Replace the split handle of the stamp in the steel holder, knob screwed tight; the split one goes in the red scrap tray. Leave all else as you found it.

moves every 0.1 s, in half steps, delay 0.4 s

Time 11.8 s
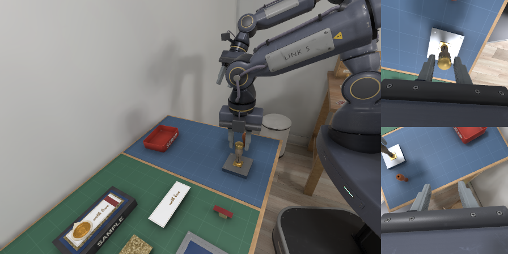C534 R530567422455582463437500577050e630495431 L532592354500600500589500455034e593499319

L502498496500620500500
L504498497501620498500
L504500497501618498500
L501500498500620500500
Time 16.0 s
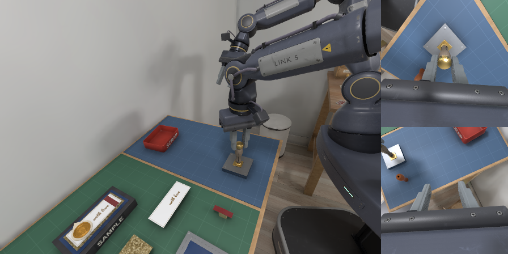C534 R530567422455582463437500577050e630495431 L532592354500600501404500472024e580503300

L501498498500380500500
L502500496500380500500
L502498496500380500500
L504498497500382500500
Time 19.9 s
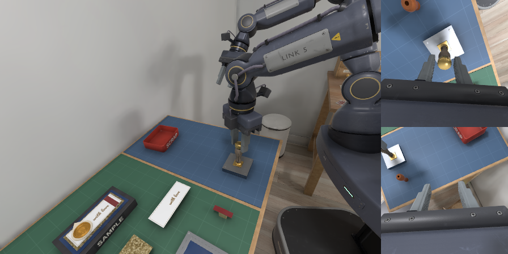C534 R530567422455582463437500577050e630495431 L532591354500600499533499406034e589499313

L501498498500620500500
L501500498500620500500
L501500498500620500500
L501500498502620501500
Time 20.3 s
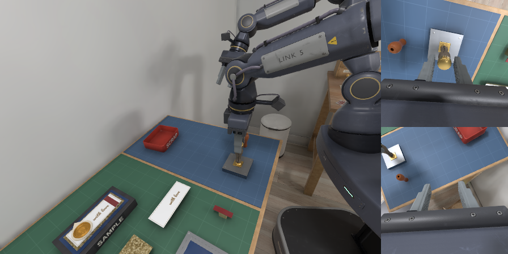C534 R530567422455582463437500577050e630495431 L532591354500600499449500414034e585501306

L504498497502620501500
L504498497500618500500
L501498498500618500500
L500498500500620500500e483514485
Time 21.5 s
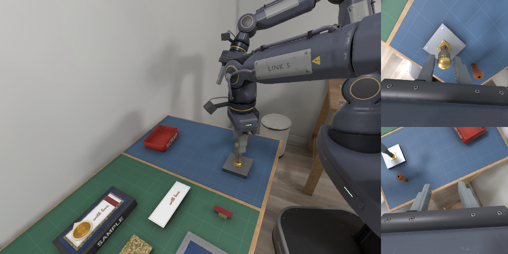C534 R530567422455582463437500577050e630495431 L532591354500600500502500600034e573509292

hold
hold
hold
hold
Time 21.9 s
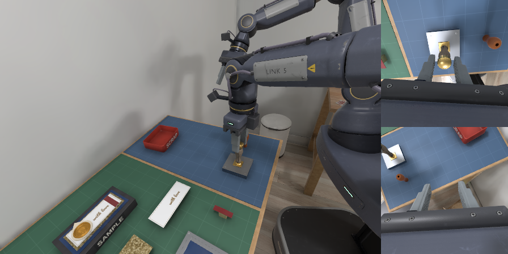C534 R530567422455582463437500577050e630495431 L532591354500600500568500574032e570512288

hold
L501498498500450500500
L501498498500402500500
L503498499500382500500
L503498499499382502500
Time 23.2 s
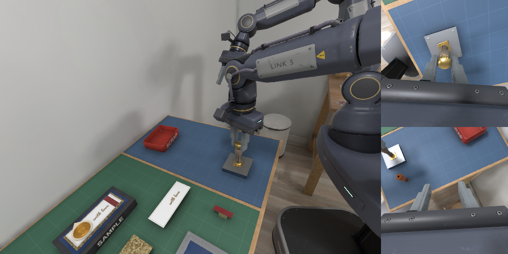C534 R530567422455582463437500577050e630495431 L532591354500600500430500572024e576506295

L504498497500380500500
L504498497501380498500
L504498497501380498500
L503498499501380498500
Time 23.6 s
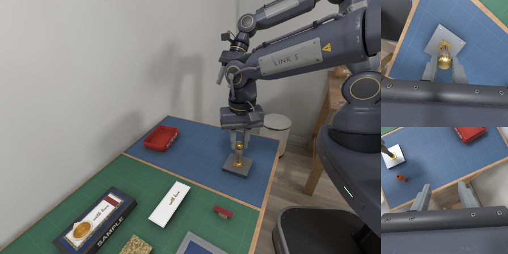C534 R530567422455582463437500577050e630495431 L532591354499600500400499493024e580503300

L503498499500378500500
L503498499500380500500
L501498498500382500500
L501498498500382500500
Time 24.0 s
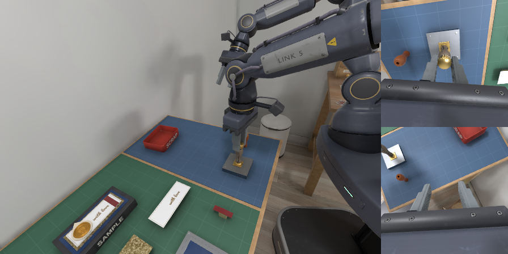C534 R530567422455582463437500577050e630495431 L532591354500600500441500419024e584501305

L501498498500380500500
L503498499500378500500
L504498497500382500500
L504498497500382500500
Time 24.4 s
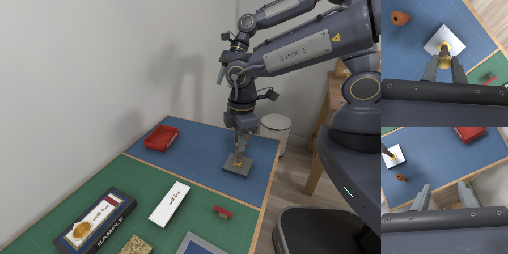C534 R530567422455582463437500577050e630495431 L532591354500600500524500403024e589499311

L502498496500380500500
L501498498500380500500
L503498499500380500500
L504498497500382500500
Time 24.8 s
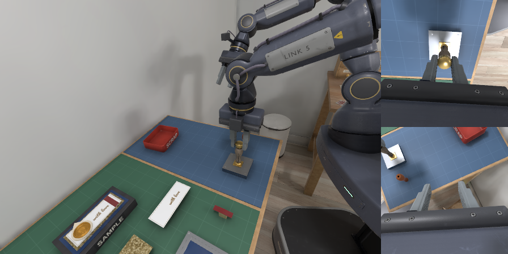C534 R530567422455582463437500577050e630495431 L532591354500600500590500456024e593499318

L504498497500380500500
L501496498500388500500e525518551
L501492498500428500500
L501490498e512510526
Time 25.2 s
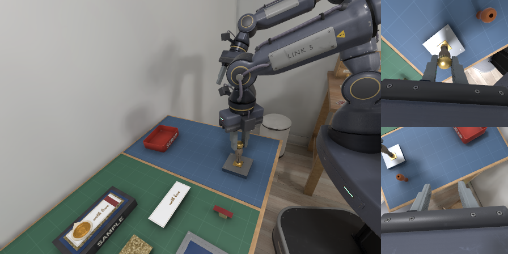C534 R530567422455582463437500577050e630495431 L532591354500600500591500541024e597500325

L500494496500496500500
hold
hold
R501502478 L498484495
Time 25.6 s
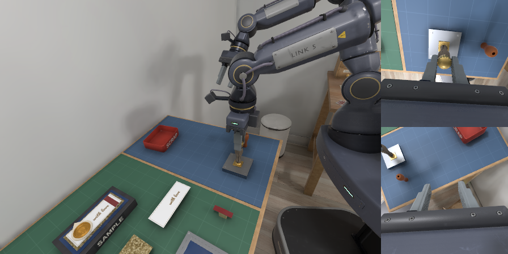C534 R530567422455582463437500577050e630495431 L532590355500600500548500588024e602502334

R502506454 L493472486500498500500
R500508425 L476478462500494500500
R497512408503500499497 L456492438500490500500
R497516397503500499497 L442498422500488500500
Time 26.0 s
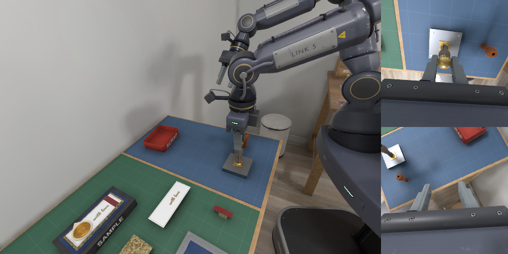C534 R530568421455582463437500577050e630495431 L532590354500600500548500588024e603503335

R498516395500500500500 L438498416500486500500
R498516395 L437498413499486502500
R499516394 L435498412501486503500
R498516395 L436500415500486500500
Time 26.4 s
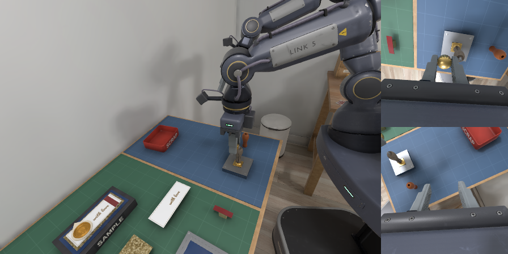C534 R530570405456582464437500577050e630495429 L525586345500600500543500590024e599503332

R498516395 L438500416500486500500
R497516397 L438500416499486502500
R499518398500498500500 L443498418499486502500
R498524404 L454498434500488500500
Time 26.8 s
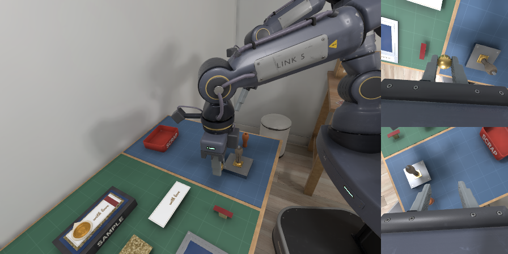C534 R529574383456582464437500577047e625494426 L511586327500600500534500594024e588505326

R498536415 L465498453500492500500
R500552447500500500497 L482498476
R502566477
R503570493
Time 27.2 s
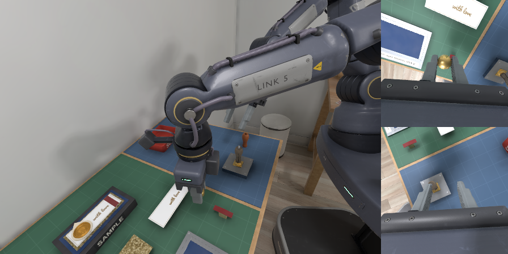C534 R529578361456582464436500577047e616494420 L498586309500600500524500597024e576511318

R503562499499500502494
R502552501 L503498499
R502538501500500500500
R503520499
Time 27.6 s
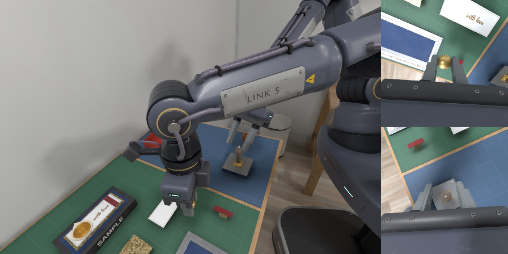C534 R528590351456582464436500577044e606496412 L495586305500600500522500598024e572514315

R503506499
hold
hold
R502498501500500500478
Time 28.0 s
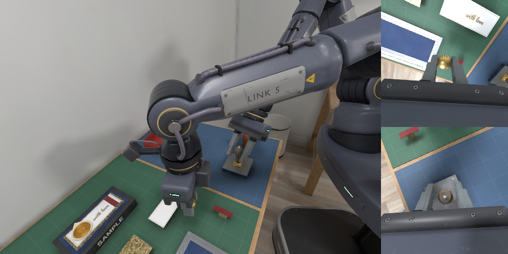C534 R528600352456582463436500577038e600498408 L495586305500600500522500598024e572514315

hold
hold
hold
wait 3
R503498499500500500493
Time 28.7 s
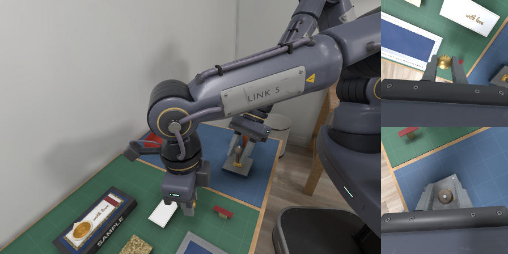C534 R528601352456582463436500577030e599499408 L495586305500600500522500598024e572514315

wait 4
R502500501 L502498501
hold
L504498502
R502498501
hold
R502496501
R503484499
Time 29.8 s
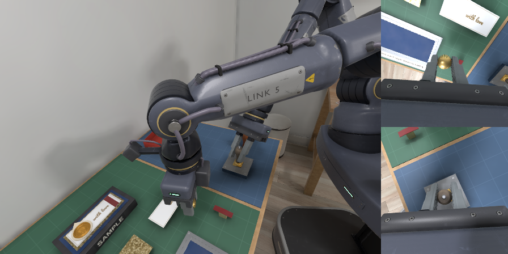C534 R528601352456582463436500577023e599499408 L495586305500600500522500598024e572514315

R503468499
R503450499
R502434501
R502424501
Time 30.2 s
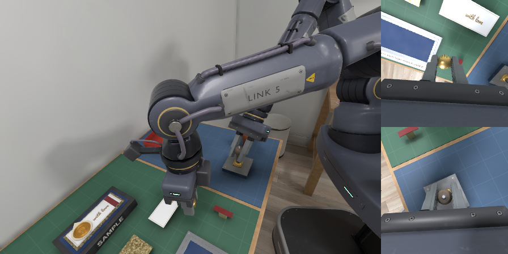C534 R528600352456582463436500577023e599499409 L495586305500600500522500598024e572514315

R499424502
R487430509500504500500
R471442520500508500500
R446470534500516500500
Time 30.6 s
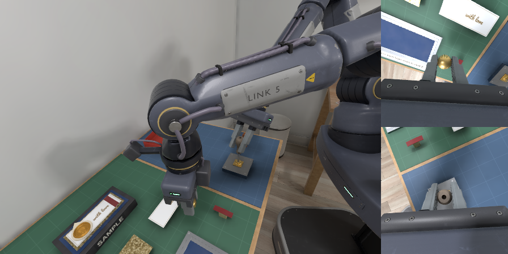C534 R529589352456582463436500577023e605496411 L495586305500600500522500598024e572514315

R423494552500524500500
R412512560499528502500 L500498500
R409514563499528502500
R412514560502528501500
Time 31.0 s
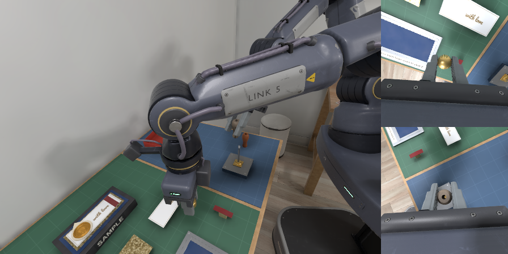C534 R524576355455582465439500579023e610494414 L495586305500600500522500598024e572514315

R411514562502528501500
R412514560501528503500
R411514562499528502500
R412514560500526500500
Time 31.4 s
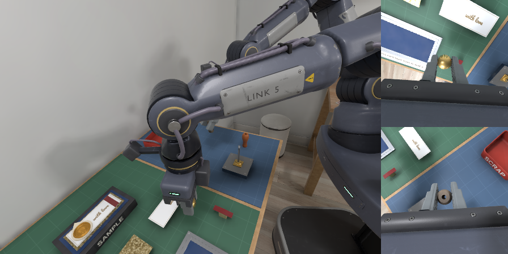C534 R505578367449582474456501590023e602498412 L495586305500600500522500598024e572514315

R412514560500528500500
R414514561501528503500
R414514561501528503500
R419522559502526501500
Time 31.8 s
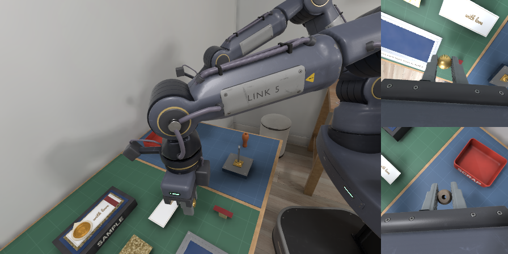C534 R486581380445582485475500597023e591505409 L495586305500600500522500598024e572514315

R426532554500526500500
R451540534499516502500
R480540515
R496526505
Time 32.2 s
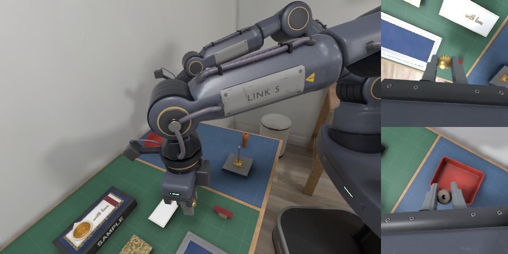C534 R467585393443582497494500600023e578516405 L495586305500600500522500598024e572514315

hold
hold
hold
R503516499
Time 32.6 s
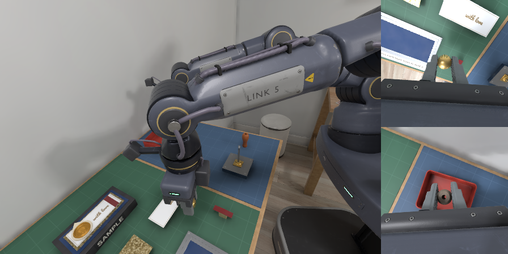C534 R458593399443582502504500600023e569530402 L495586305500600500522500598024e572514315

R503534499
R502546501
R502544501
R504538500
R503526499
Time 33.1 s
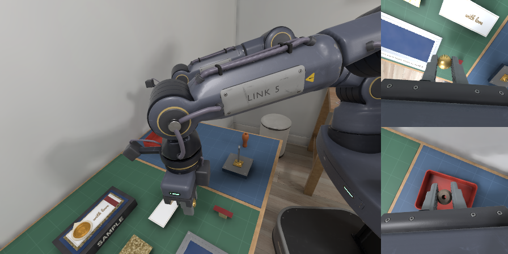C534 R458595399443582502503500600023e568530403 L495586305500600500522500598024e572514315

R503512499
R503502499500500500519
hold
hold
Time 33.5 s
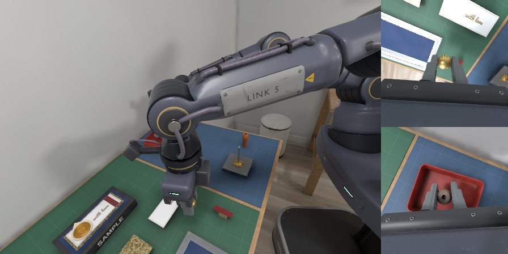C534 R458604399443582502504500600023e567534403 L495586305500600500522500598024e572514315

hold
hold
hold
hold
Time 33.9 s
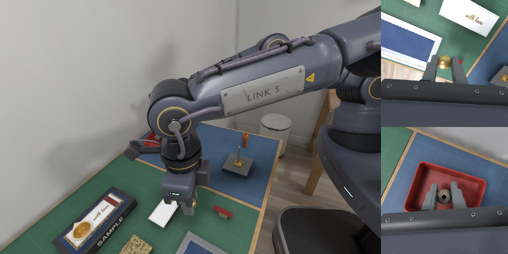C534 R458606399443582502504500600023e566534403 L495586305500600500522500598024e572514315

hold
hold
R502476501
R503450499500500500503
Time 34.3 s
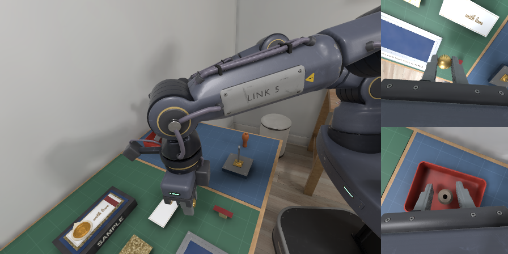C534 R458606399443582502504500600042e566534403 L495586305500600500522500598024e572514315

R508420497
R518408495501500498504e520466505
R552426489502496492500
R586458481502492481500
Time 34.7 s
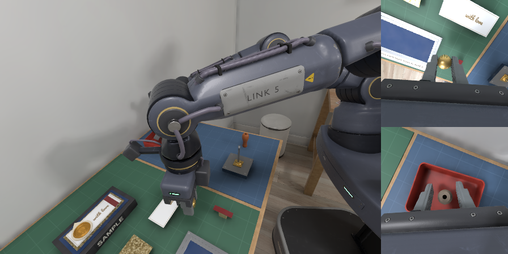C534 R458603399443582502504500600042e567534403 L495586305500600500522500598024e572514315

R605482474502492477500
R610498472502492477500
R617502473502490477500
R616502475502490477503
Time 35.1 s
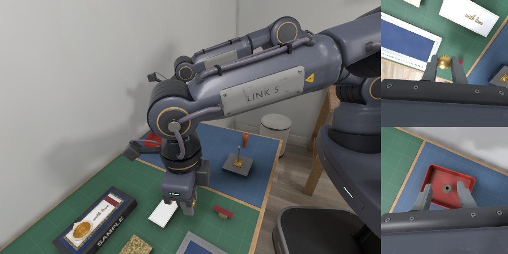C534 R465588397446584501502499600046e572525404 L495586305500600500522500598024e572514315

R614502474503490475500
R617504473501490474500
R617502473501490474500
R617502473503490475500
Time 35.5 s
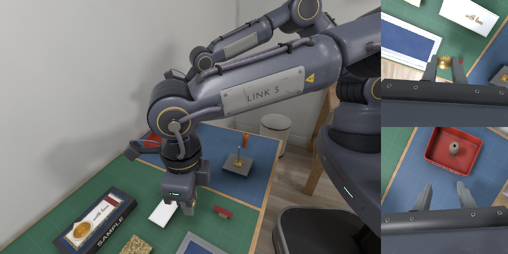C534 R488586392460592500495498600046e584511406 L495586305500600500522500598024e572514315

R615502472503490475500
R617502471501490474500
R614502474500490476500
R609504476502490477500
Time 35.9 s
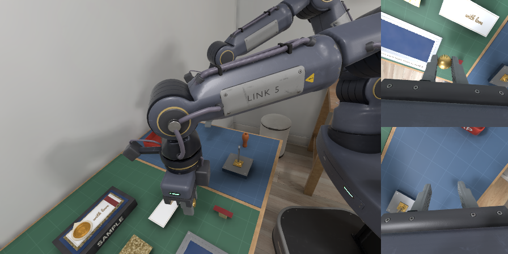C534 R511587387477597499487498599049e594502407 L495586305500600500522500598024e572514315

R578518484501494483500
R542532491500498491500
R517526497500500496500
hold
